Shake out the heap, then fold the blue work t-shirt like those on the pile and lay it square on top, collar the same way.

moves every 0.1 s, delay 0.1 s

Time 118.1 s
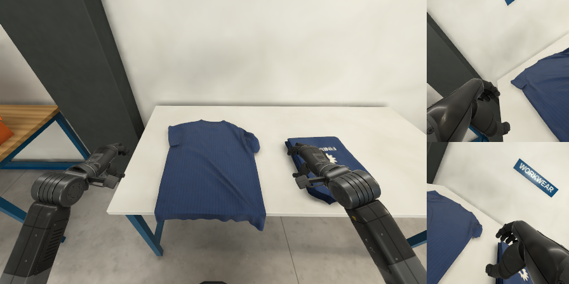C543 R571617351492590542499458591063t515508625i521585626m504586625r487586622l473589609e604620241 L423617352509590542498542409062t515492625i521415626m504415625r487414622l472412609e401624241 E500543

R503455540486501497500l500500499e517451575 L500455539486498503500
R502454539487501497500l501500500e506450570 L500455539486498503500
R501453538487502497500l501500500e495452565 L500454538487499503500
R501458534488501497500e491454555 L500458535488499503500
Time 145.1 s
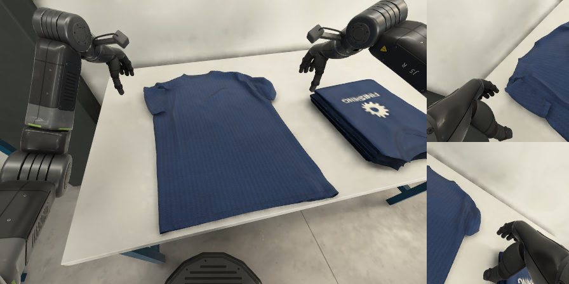C552 R578581379500600504501496600084t515498624i521596626m504596625r487597622l472597606e613550284 L428584380500600505499505400083t515503624i521404625m504405625r487404621l473404607e409583294 E500543

hold
hold
hold
hold
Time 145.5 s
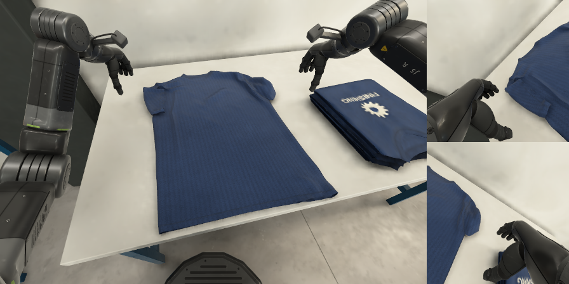C552 R577580379500600505501495600084t515498624i521596626m504596625r487597622l472597606e614550284 L428583380500600505499505400083t515503624i521404625m504405625r487404621l473404607e409583294 E500543

hold
hold
hold
R496499495500499500500t500504500i500496500m500496500r500496500l500498501 L500499499t500495500i500505500m500505500r500505500l500504502
R492499491500497500500t500510500i500490500m500490500r500491500l500494503 L500499500t500494500r500506500
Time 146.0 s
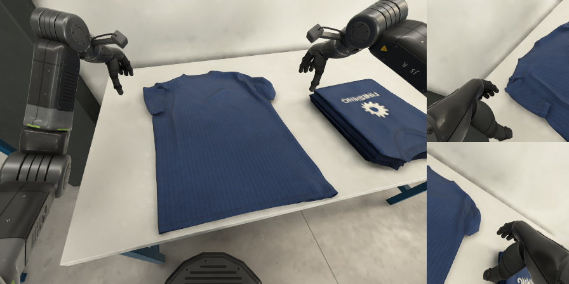C552 R577581379500600505501495600083t515498624i521596626m504596625r487597622l472597606e613550284 L428583380500600505499505400083t515502624i521405625m504405625r487404621l473404607e409583294 E500543

R486499485500494500500t500512500i500488500m500488500r500489500l501491503 L501500501t500494500i500505500m500505500r500506500l500504502
R480499479500491500500t500511500i500489500m500488500r500488500l501490502 L502499501500499501500t500494500i500505500m500505500r500505500l500503501
R473500472499489500500t500511500i500489500m500488500r500488500l500489501 L503500502499499501500t500493500m500502500l500503501
R468500467499486499500t500502500i500499500m500499500r500493500 L504500502t500498500m500502500
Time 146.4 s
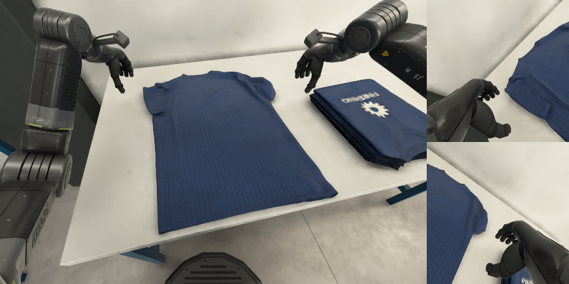C552 R571581373500600505492495600055t515511625i521582626m504582625r487583622l473586609e615550282 L428584381500600505500505400067t515494624i521412625m504412625r488412621l473411609e409583294 E500543

R463500462499484499500t501511499i500494499m500497499r500495500l500494500 L504500503499499500500l499498499
R461500460499483500500t500501500i500497500m500497500l500498500 L504500503500498501500t500501500
R459501458499483500500t500503500l500498500 L504500504500498501500l500498499
R459501458499483500500t500508499i500495500m500497500 L504501504499499501500
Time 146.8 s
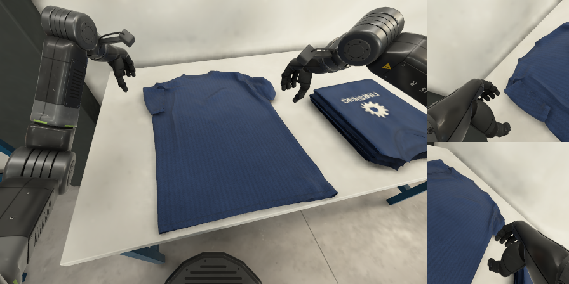C552 R557581359500600504471496596043t515518624i521576625m504576625r487576622l472579609e618551279 L430584382498600504501504400065t515493624i521413625m504413625r488413621l473413610e411582296 E500543

R459501458499483500500t500501500i500499500m500499500 L504500504499499501500
R459500459499483500500i500501500 L504500504499499501500l499498499
R459500459499483500500 L505500503500498501500
R459501458498483500500 L505501503
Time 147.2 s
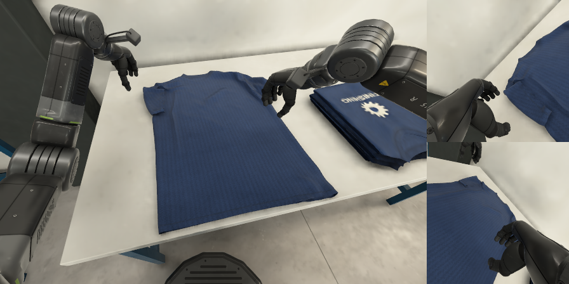C552 R541582343500600503450497587040t515520624i521575625m504575625r487576622l472578609e618552278 L431585384497600502503502400065t515493624i521413625m504413625r488413621l474415610e413581297 E500543

R459501458498483500500 L505500503499499501500l499498499
R458501458499482500500e487497513 L504500504499499501500
R459500459499482500500 L504500504499498501500l499495499
R459501459499483500500 L504501504
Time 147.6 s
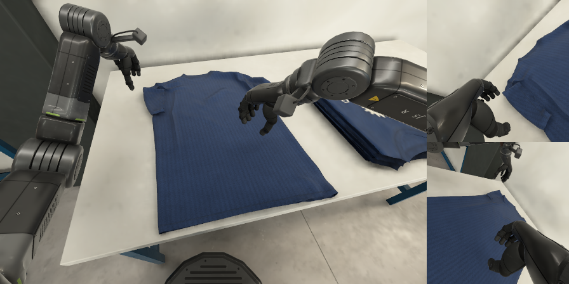C552 R525583327500600502431499573041t515519624i521575625m504575625r487576622l472578609e615552282 L433585386496600501505501400065t515493624i521413625m504413625r488413621l473416611e416579298 E500543

R459503459499484500500 L505502505500498501500l500497499
R459504460499484500500 L506504506l500497499
R458507460499484500500 L507506508499498501500l499497499
R458509462500484500500 L508508510499498501500
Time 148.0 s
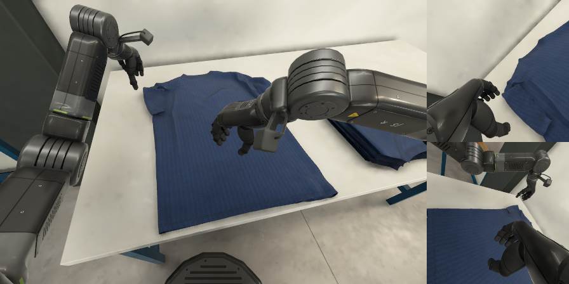C552 R509584312500600500417500556041t515519624i521575625m504575625r487576622l472578609e607551289 L435587388495600500507501400065t515493624i521413625m504413625r488413621l473413610e418579300 E500543

R458513463500485500500 L510510513500497502500
R458514464500486500500 L511512514500497502500l500499499
R458516464500486500500 L512514515500497502500
R458517465500486500500e458507519 L511515516500497502500
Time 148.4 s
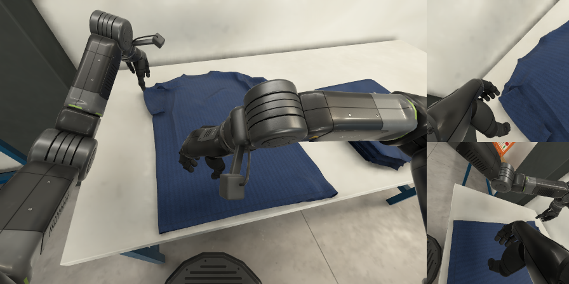C552 R492589298501600500408500538041t515519624i521575625m504575625r487576622l472578609e594554299 L439592394493600499511499401065t515493624i521413625m504413625r488413621l473414610e423577302 E500543

R460520466499487501500 L511517516501497501500
R463522469500489501500 L511520515501497501500l499498499
R469525474500491501500 L510523512501497501500
R474527479500492500500 L509524510500498502500
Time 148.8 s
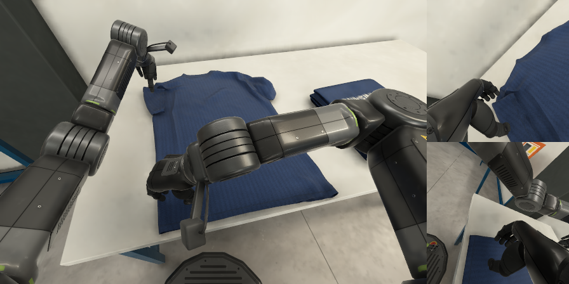C552 R477598285500600500402500522041t515519624i521575625m504575625r487576622l472578609e577557305 L443599400491600499515500401065t515493624i521413625m504413625r488413621l474416610e430575304 E500543

R482527485500495500500 L506524508500498501500l499495499
R488525489500497500500 L504522506
R494519493500498501500 L503517503l500497499
R497514496 L502512501l500497499
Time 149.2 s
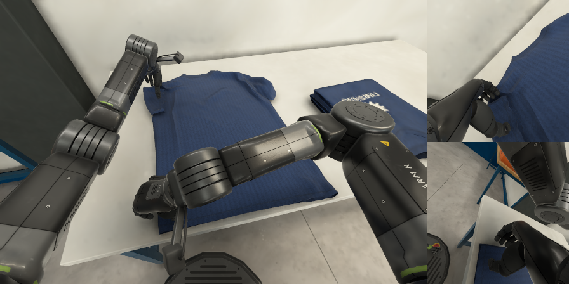C552 R470608280501600500401501516041t515519624i521575625m504575625r487576622l472578609e567564306 L445609403490600498517500401065t515493624i521413625m504413625r488413621l473413610e435574305 E500543

L501506500
R500502499 Ll499497499
hold
Ll499498499
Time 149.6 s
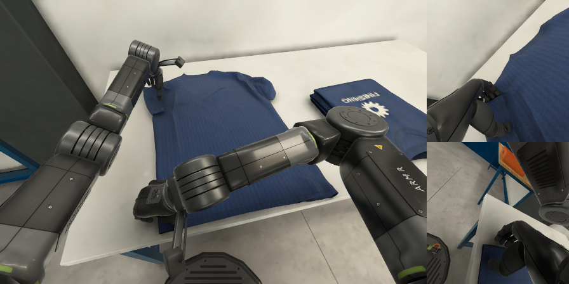C552 R469611280500600500401500515041t515519624i521575625m504575625r487576622l472578609e566567306 L446611404490600498517500401065t515493624i521413625m504413625r488413621l473412610e436575305 E500543

Ll499498499
hold
hold
R502500500 L501498498l500498499
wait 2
Ll499495499
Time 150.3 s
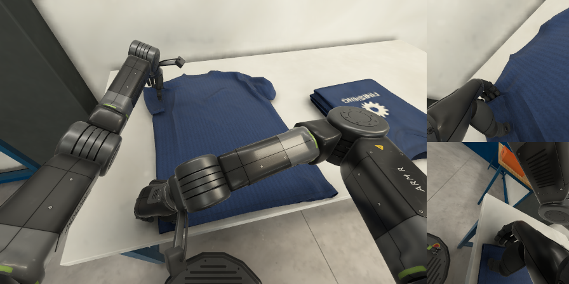C552 R469611280500600500401500515041t515519624i521575625m504575625r487576622l472578609e567567306 L446611404490600498517500401065t515493624i521413625m504413625r488413621l474415610e436575305 E500543

hold
Ll499497499
Ll499498499
R500500499 Ll499497499
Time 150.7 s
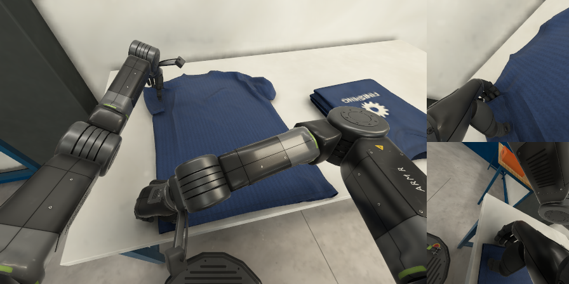C552 R469611280500600500401500515041t515519624i521575625m504575625r487576622l472578609e567567306 L446611404490600498517500401065t515493624i521413625m504413625r488413621l473413610e436575305 E500543

R500501499 Ll499497499
R501502499
R501501499
R501501499
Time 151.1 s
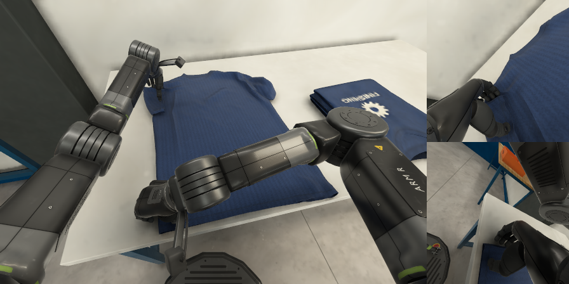C552 R469612280500600500401500515041t515519624i521575625m504575625r487576622l472578609e567568305 L446611404490600498517500401065t515493624i521413625m504413625r488413621l473414610e436575305 E500543

R500501499 Ll500497499
R500502499
R501502499
R501502499t500499500
